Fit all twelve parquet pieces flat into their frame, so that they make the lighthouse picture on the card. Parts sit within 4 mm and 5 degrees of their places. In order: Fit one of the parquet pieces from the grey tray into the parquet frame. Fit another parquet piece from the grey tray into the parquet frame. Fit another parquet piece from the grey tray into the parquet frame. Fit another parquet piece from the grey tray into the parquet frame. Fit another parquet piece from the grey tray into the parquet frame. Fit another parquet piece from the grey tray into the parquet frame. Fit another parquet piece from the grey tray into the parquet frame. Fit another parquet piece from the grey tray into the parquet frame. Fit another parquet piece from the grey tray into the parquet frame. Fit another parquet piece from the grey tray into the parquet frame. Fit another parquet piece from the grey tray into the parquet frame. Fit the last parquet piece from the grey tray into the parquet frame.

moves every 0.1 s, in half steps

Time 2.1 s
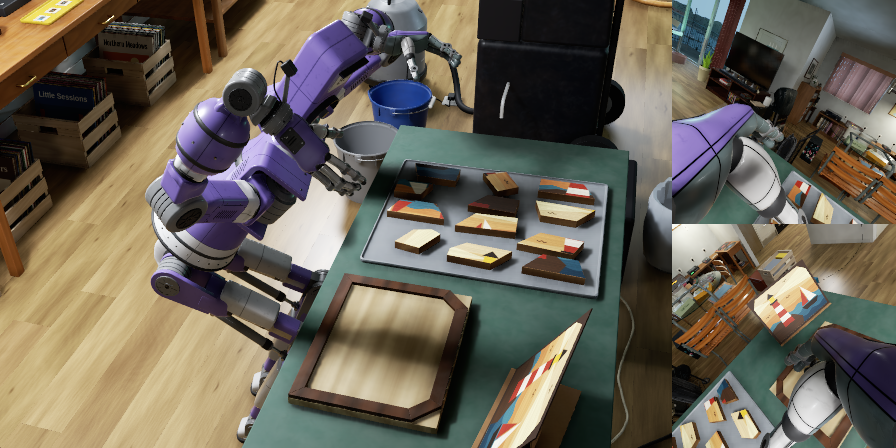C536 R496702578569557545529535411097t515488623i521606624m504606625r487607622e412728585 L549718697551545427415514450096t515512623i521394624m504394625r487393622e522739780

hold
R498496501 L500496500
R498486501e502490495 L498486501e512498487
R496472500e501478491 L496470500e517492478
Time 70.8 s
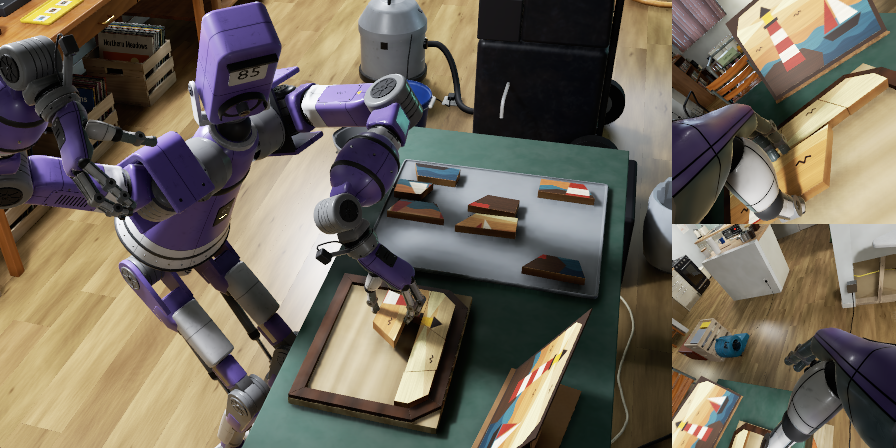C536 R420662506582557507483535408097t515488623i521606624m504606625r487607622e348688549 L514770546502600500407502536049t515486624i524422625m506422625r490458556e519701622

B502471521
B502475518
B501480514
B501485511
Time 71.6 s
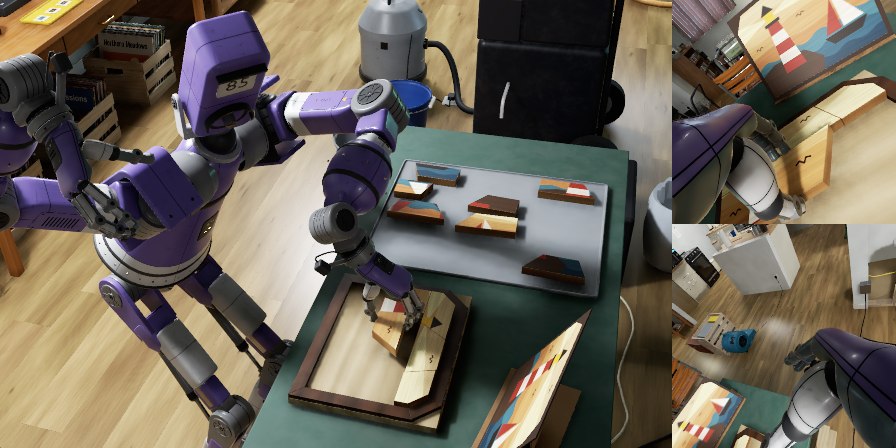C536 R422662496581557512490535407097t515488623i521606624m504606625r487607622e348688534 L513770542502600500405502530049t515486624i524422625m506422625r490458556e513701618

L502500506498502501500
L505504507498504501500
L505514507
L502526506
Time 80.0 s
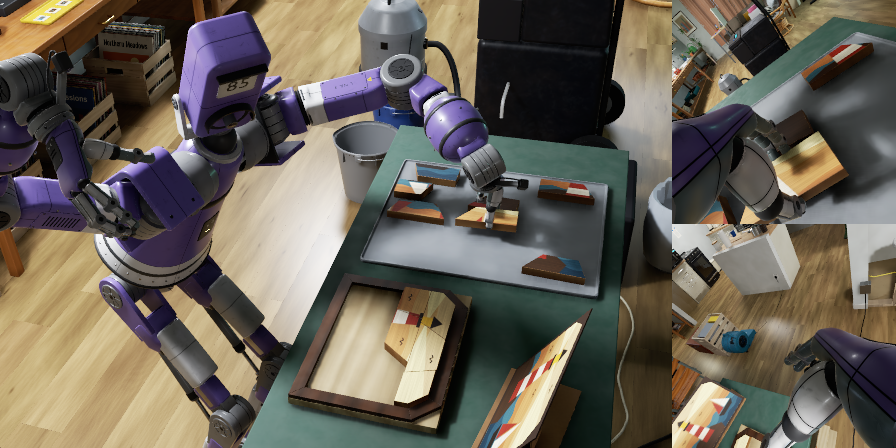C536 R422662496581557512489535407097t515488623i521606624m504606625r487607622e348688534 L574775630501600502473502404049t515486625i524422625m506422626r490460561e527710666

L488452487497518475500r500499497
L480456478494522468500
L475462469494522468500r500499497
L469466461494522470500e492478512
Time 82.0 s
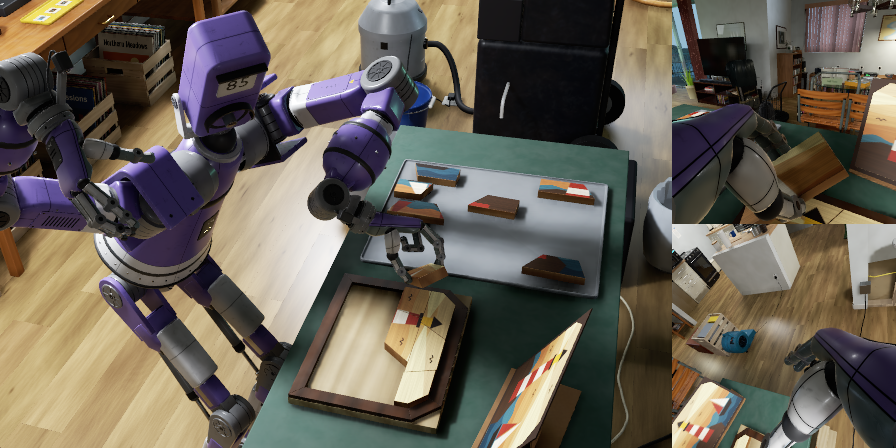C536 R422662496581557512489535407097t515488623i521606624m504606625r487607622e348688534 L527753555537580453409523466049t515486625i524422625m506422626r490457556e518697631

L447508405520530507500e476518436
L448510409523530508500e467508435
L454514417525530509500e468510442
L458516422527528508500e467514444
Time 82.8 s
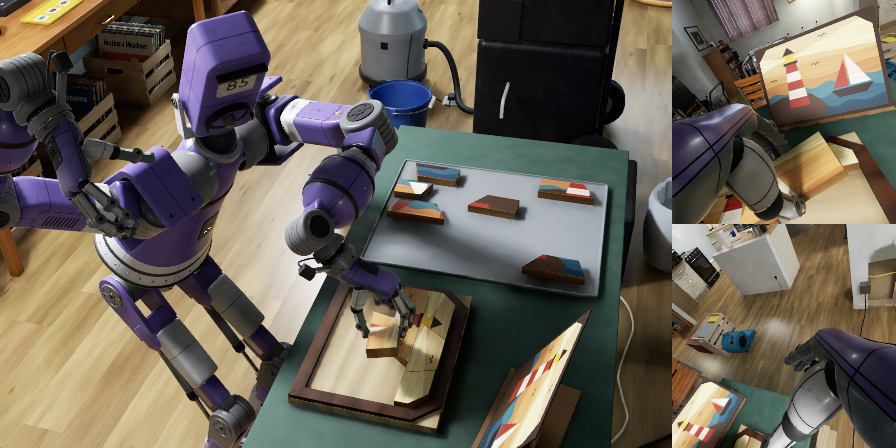C536 R422662496581557512489535407097t515488623i521606624m504606625r487607622e348688534 L508761523511597478402514512049t515486625i524422625m506422626r490457556e506708606

L482534462530522510500e475558458
L489536472527522508500e476550467
L493536483523518508500e479534474
L499522492513512506500e488514486
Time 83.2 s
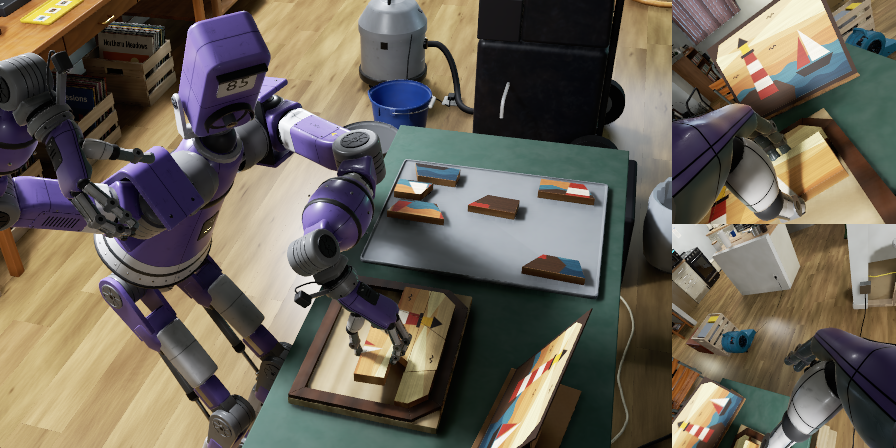C536 R422662496581557512489535407097t515488623i521606624m504606625r487607622e348688534 L505768517502600498404503528049t515486625i524422625m506422626r490457556e501718599

Le497506497
L500500500t503477496r500499500
hold
L500504500
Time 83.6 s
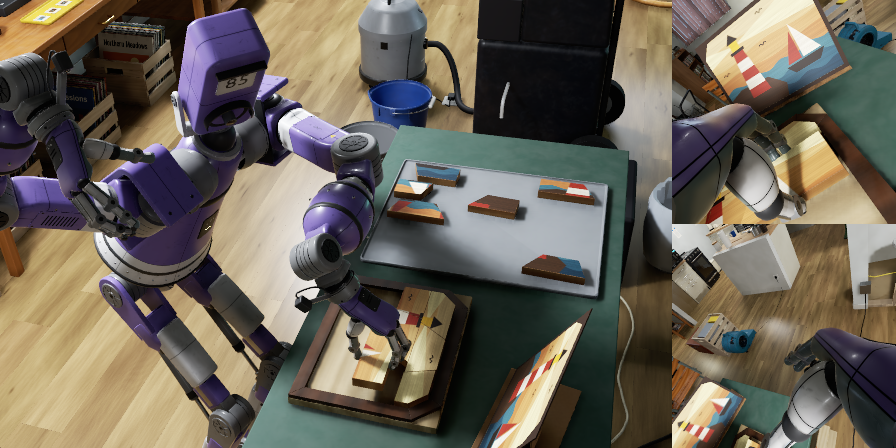C536 R422662496581557512489535407097t515488623i521606624m504606625r487607622e347688534 L505769517501600500405501531049t516486625i524422625m506423626r490457556e500719599

L504516499e500516496
L506530500502498499500e502536499
L504534500
L502528499t500477496
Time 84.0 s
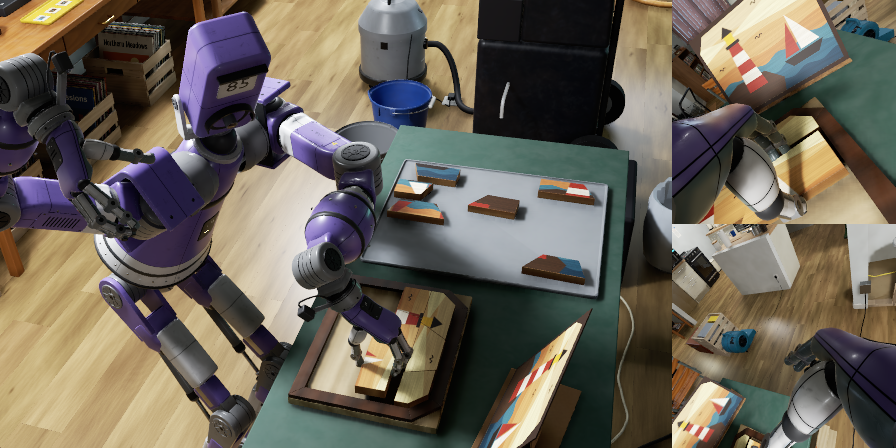C536 R422662496581557512489535407097t515488623i521606624m504606625r487607622e348688534 L506775517501600500405501530049t517486625i524422625m506423626r490457556e500724598

L499520496
L498514494t500482497i499509499m500509498
Lt500494500i500503500m500503500
Lt501500500i500499500m500499500
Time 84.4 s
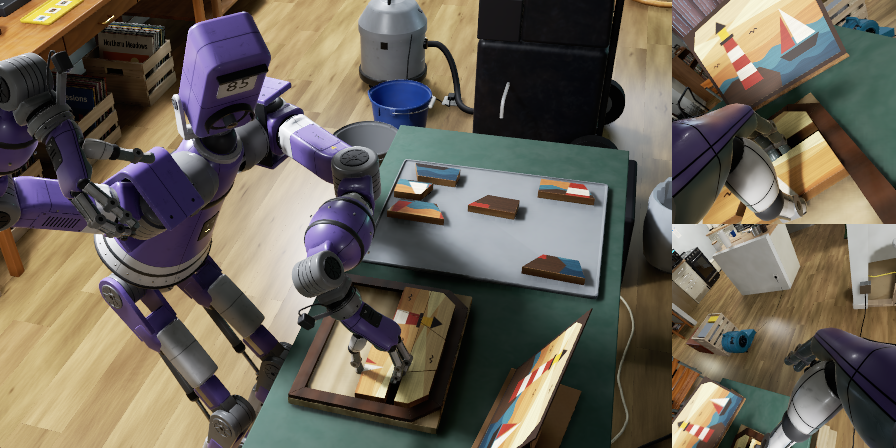C536 R422662496581557512489535407097t515488623i521606624m504606625r487607622e348688534 L506778516502600500405501530050t516487625i524422626m506422626r490457556e499726597

L500502500t501501500i500499500m500499500
Lt501501500i500498500m500498500
Lt500502500i500498500m500497500
Lt500504500i500496500m500494500r500501501
Lt499502500m500493500r500501505
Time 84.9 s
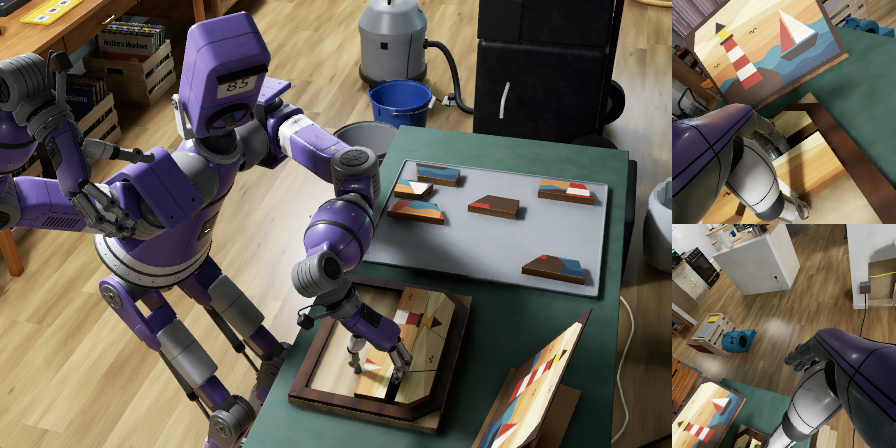C536 R422662496581557512489535407097t515488623i521606624m504606625r487607622e348688534 L505778516502600500405502530057t516491625i524418626m506420625r490457557e499726597

Lt499500500m500493500r500501505
Lm500493500r500501505
L504500500499500498500m500493500r500501505
L503498501496500489500m500493500r500501504e503506501
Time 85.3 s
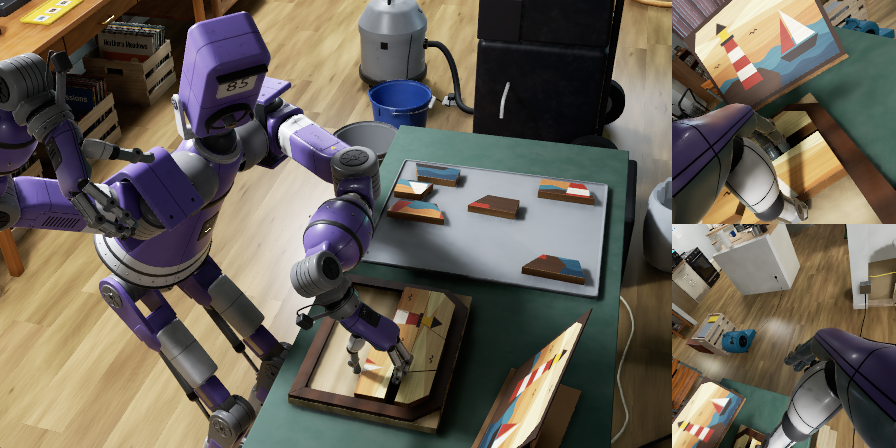C536 R422662496581557512489535407097t515488623i521606624m504606625r487607622e348688534 L505778516503600500405503530058t516491625i524417626m506418625r490459564e499726597

L501494502494500479500m500493500r500501503e501512502
L496494501491500471500m500494500
L496492500490500470500e497512499
L507496497494500479500m500498500e497514497
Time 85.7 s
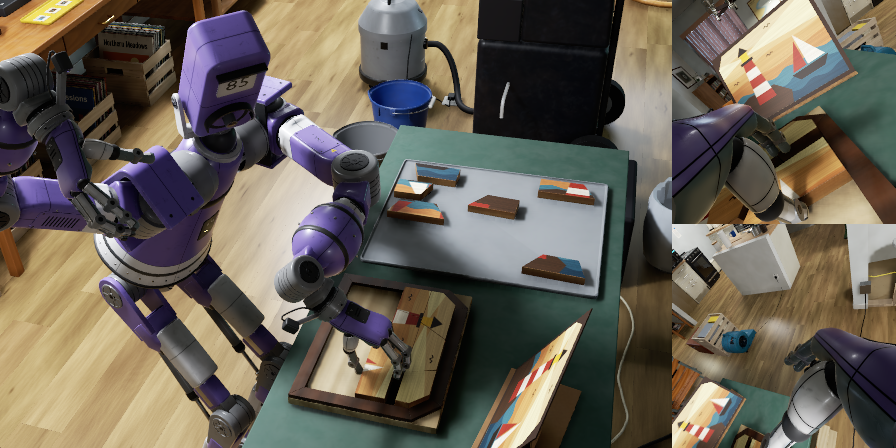C536 R422662496581557512489535407097t515488623i521606624m504606625r487607622e348688534 L506776516523597493407524529062t516491625i524417626m506411625r490460566e499728597

L519498494m500502501e500514500
L525498492m500504501
L519502494m500504500
L514500497
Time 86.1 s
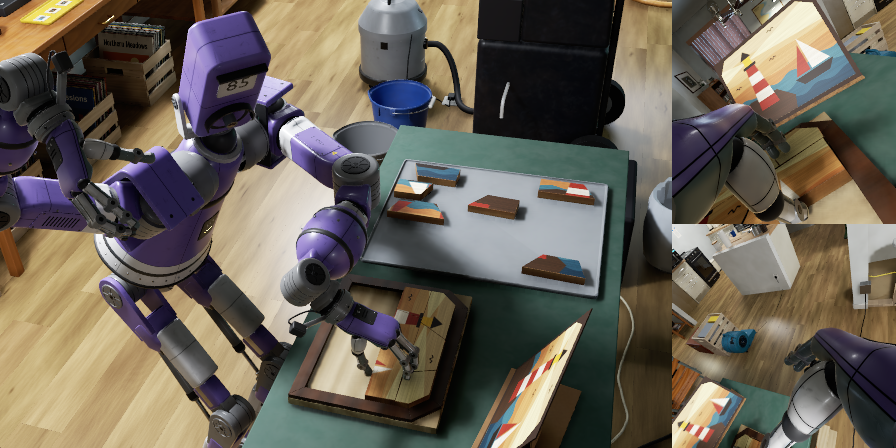C536 R422662496581557512489535407097t515488623i521606624m504606625r487607622e348688534 L510776515524597493408525529060t515491625i524417626m506415625r490460566e499730597

hold
L504500499
Lt499498500
hold
L500500500
L500498500t500497499
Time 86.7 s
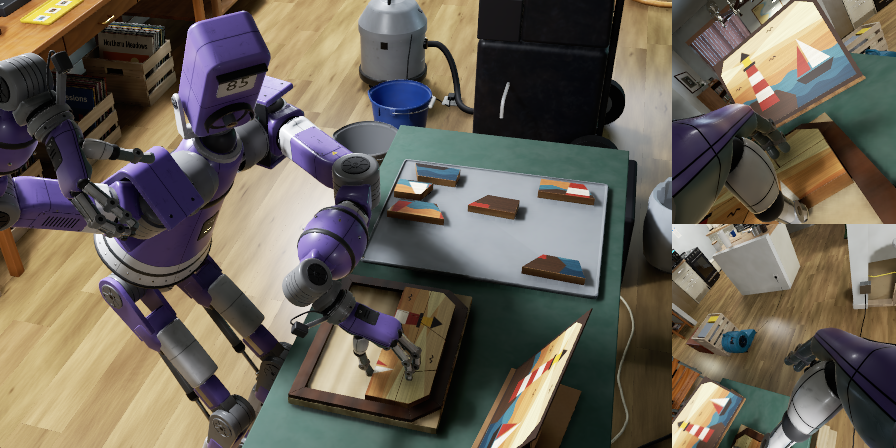C536 R422662496581557512489535407097t515488623i521606624m504606625r487607622e348688534 L511776515524597493408525529061t515492625i524417626m506416625r490460566e499730598

L496492501t500496499
L494482502501500502500t500500499i500496500m500497500
L494470502t500502500
L493462503498502501500
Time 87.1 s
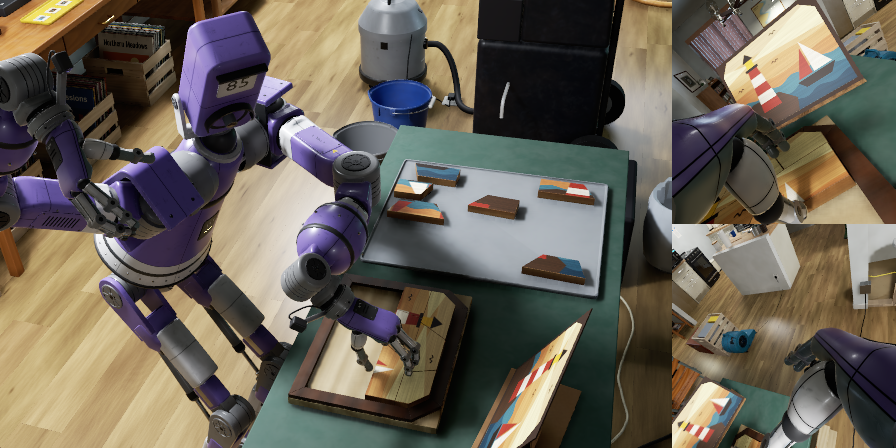C536 R422662496581557512489535407097t515488623i521606624m504606625r487607622e348688534 L510772515523597493407524529062t515491624i524414626m506414625r490460566e500728598

L496468510493514499500t500502501
L500476522490528497500
L502484536488536496500t500501500
L501488545487536494500e567492576
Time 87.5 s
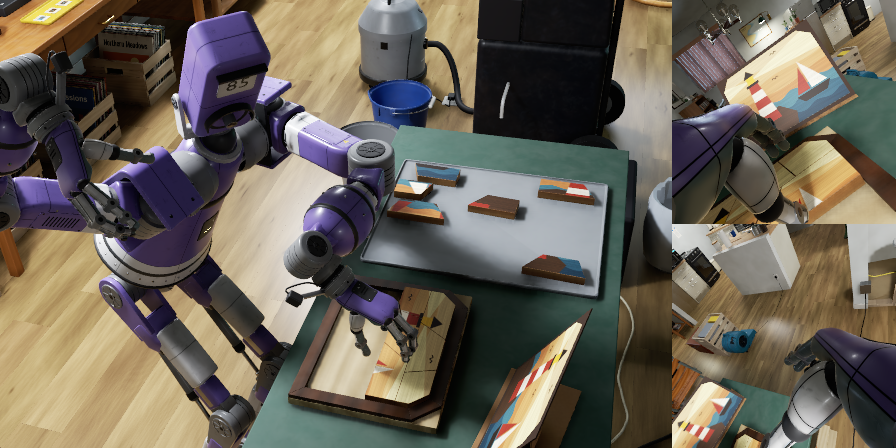C536 R422662496581557512490535407097t515488623i521606624m504606625r487607622e348688534 L509767519523596483414528542065t515493625i524413626m506413625r490460566e509726606

L500492554489536494500e564492584
L501494560491536493500e557494587
L501496566494538491500
L501498571497538493500
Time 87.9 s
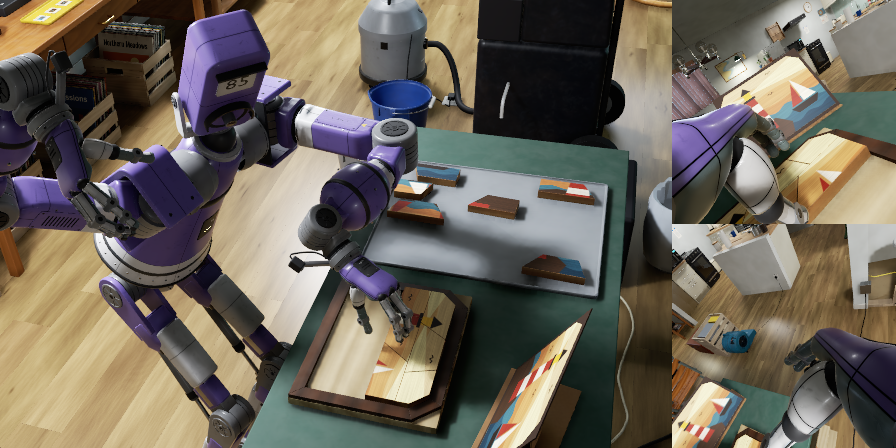C536 R422662496581557512490535407097t515488623i521606624m504606625r487607622e347688534 L509765531523593470430537561066t515494624i524413626m506413625r490460566e521725625

L499500574499536492500
L500500575501536491500e530492602
L501500577503536490500e524488607
L502500579505536491500e516486610
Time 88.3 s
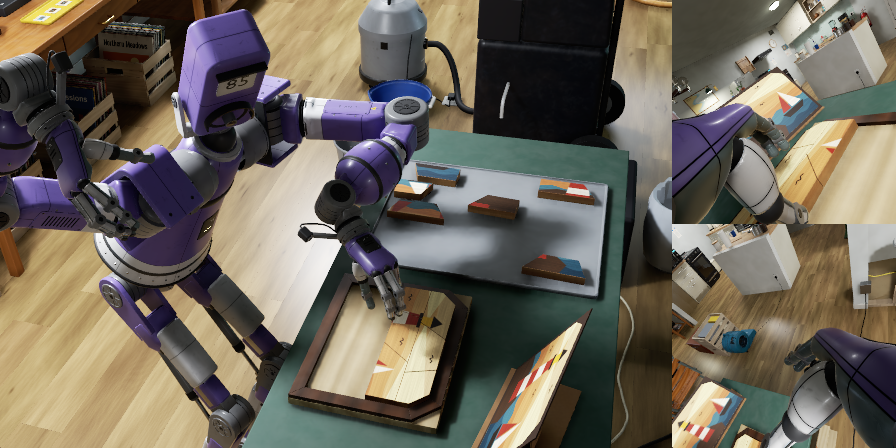C536 R422662496581557512490535407097t515488623i521606624m504606625r487607622e347688534 L509765546521591464451541577066t515494624i524413626m506413625r490460566e528724646

L502502581507536491500e509486613
L502502579511536491500e500484606
L503502576513536490500e491476601
L503502576514536492500e484470599
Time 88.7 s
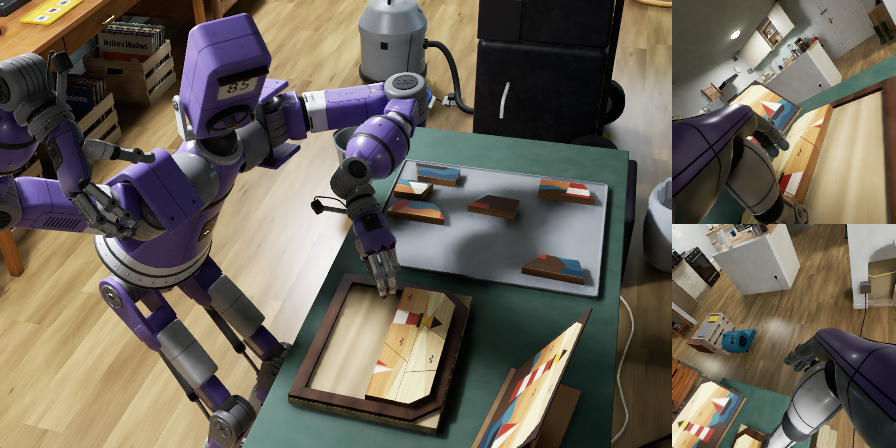C536 R422662496581557513490535407097t515488623i521606624m504606625r487607622e348688534 L509765563518592465476538589066t515494624i524413626m506413625r490460566e528721669

L502504575515534494500e477464593
L502504575517534495500
L502506570517534495500
L502506568518534497500
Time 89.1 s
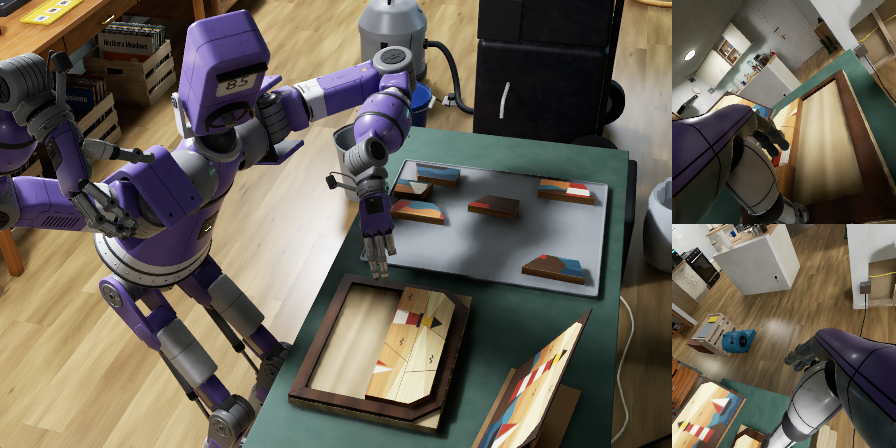C536 R422662496581557512489535407097t515488623i521606624m504606625r487607622e347688534 L509766579515595472501528596066t515494624i524413626m506413625r490460566e523714687

L502506564519532499500e473484552
L505506561520532501500e478498541
L505510556522534502500
L504510552521534504500
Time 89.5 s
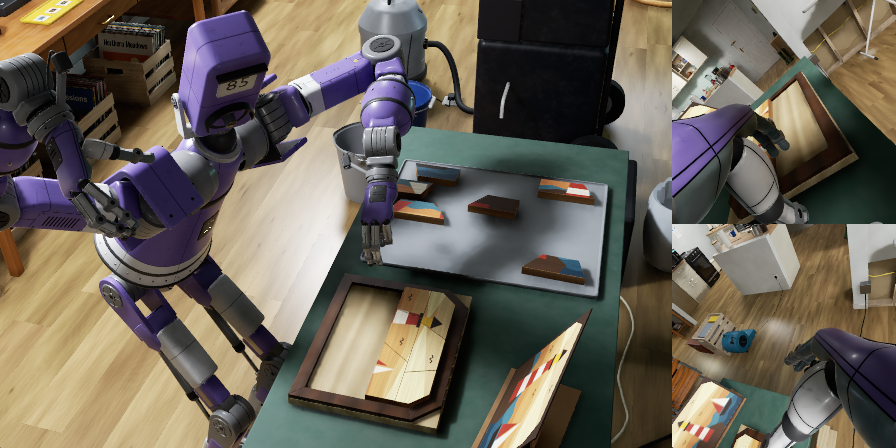C536 R422662496581557512490535407097t515488623i521606624m504606625r487607622e348688534 L509768592510598481524516596066t515494624i524413626m506413625r490460566e518712697

L502512547522534506500
L502512542520534507500
L502514532519534510500
L501516519516532508500
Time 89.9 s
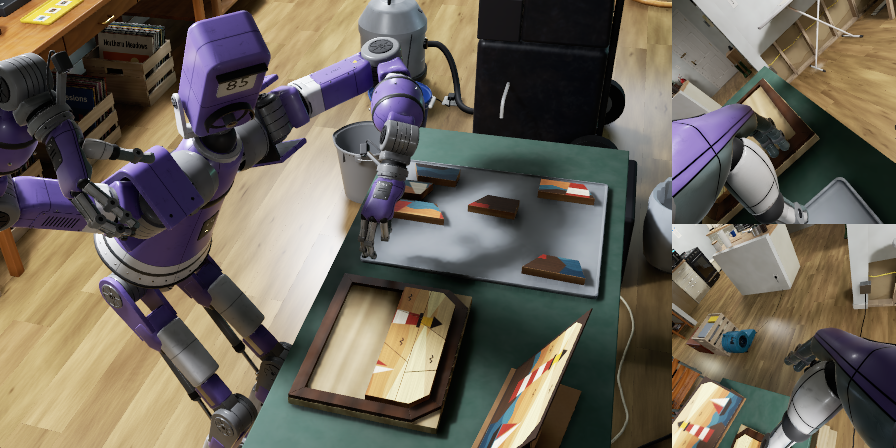C536 R422662496581557512489535407097t515488623i521606624m504606625r487607622e348688534 L509770602502600493546505588066t515494624i524413626m506413625r490460566e518714698

L501512508511522506500
L501504502505508502500
hold
hold
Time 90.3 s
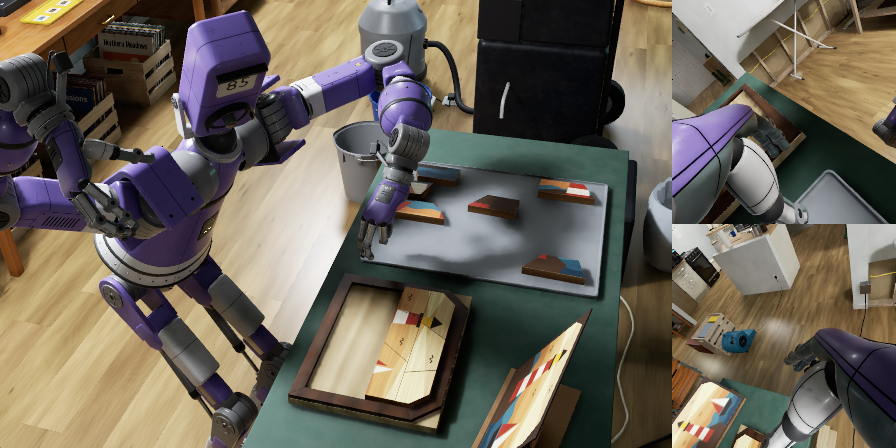C536 R422662496581557512489535407097t515488623i521606624m504606625r487607622e348688534 L509772603499600498555502584066t515494624i524413626m506413625r490460566e519715695

B501501503
B503507511
B507515521
B510523531
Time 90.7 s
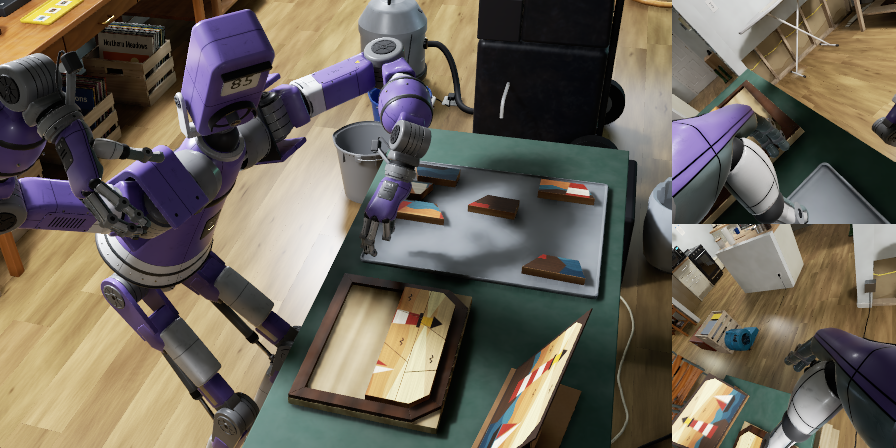C536 R428662497581557515492535407097t515488623i521606624m504606625r487607622e353688534 L512772607499600498552502585066t515494624i524413626m506413625r490460566e520715700

B512529540
B513532545
B514534547
B514533545
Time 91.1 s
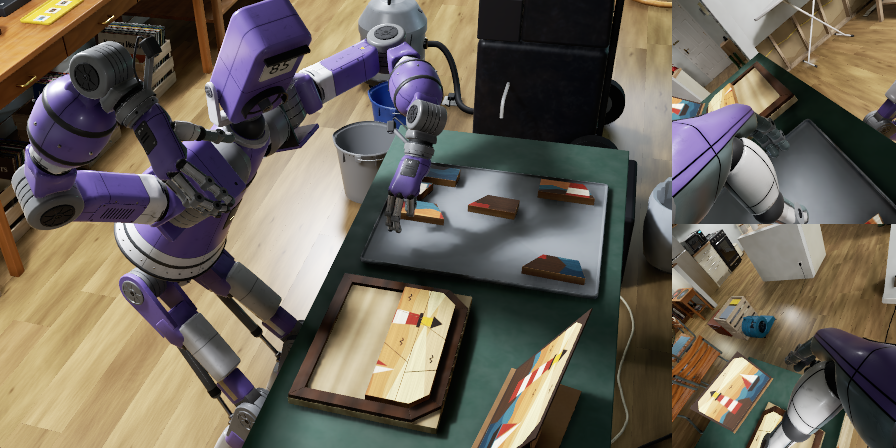C536 R455662510578557525504535406097t515488623i521606624m504606625r487607622e376688536 L525772629499600498541502591066t515494624i524413626m506413625r490460566e521715721

B512529540
B510522532
B507515522
B503507510
